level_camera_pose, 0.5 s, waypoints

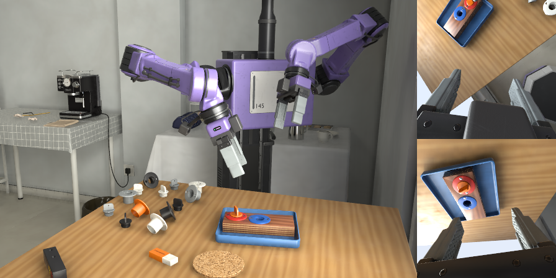R 72 267 924, 42 91 -7, 15 0 99, 78. L 220 192 1107, -22 89 -41, -37 31 88, 80. Camera 406, 0 21 98, 100 0 0
R518567481542591493515500599078 L555548527478589459463531588080

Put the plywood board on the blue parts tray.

done
